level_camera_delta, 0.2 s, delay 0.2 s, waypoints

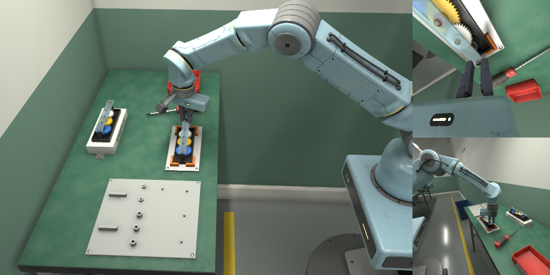R -65 681 900, 0 100 0, -90 0 44, 13. Base. Camera 741, 0 65 76, 100 0 0

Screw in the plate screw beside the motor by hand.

R500500495500399500500 B500500500
